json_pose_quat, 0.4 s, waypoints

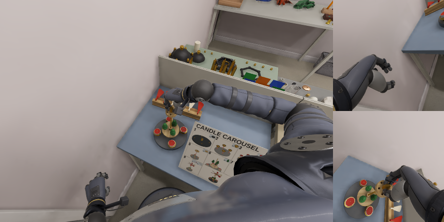R 467 -188 1037, 4 2 -100, 88 48 5, 11, tips 16 32 124, 25 57 125, 6 58 126, -10 43 56, -22 42 50. L 310 200 842, 26 2 -97, -96 -8 -26, 30, tips 15 -24 124, 23 -69 125, 7 -69 125, -10 -40 66, -21 -39 60. Base. Head -21 55. Camera 117 -26 1574, 53 -21 -82, -36 -93 0
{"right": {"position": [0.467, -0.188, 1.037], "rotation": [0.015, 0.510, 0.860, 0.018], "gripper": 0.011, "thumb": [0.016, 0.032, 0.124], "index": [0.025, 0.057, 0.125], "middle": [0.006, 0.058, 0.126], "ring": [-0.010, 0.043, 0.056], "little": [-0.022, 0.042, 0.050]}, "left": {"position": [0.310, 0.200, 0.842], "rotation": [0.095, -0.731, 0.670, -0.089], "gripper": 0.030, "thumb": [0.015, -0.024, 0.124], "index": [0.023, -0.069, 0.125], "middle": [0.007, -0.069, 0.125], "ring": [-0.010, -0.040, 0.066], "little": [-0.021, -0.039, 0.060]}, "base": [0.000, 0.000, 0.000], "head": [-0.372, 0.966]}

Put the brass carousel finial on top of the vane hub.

{"right": {"position": [0.467, -0.190, 1.026], "gripper": 0.000, "thumb": [0.018, 0.059, 0.113], "index": [0.021, 0.043, 0.120], "middle": [0.005, 0.043, 0.118], "ring": [-0.010, 0.044, 0.056], "little": [-0.022, 0.042, 0.051]}, "head": [-0.369, 0.966]}
